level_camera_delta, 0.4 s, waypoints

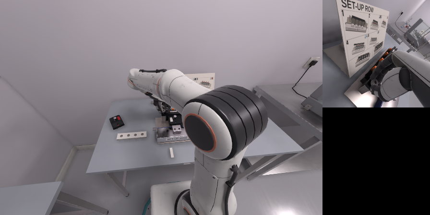R 11 503 535, 0 100 1, 94 -1 33, 15, tips 18 50 176, 34 85 178, 9 89 179, -14 58 86, -30 57 78. Base. Head -6 42. Camera 1457, 0 67 74, 100 0 0

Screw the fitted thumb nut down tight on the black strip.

R498500501499541501485t510529489i497486495m499481492r500502493l500502495 B500500500
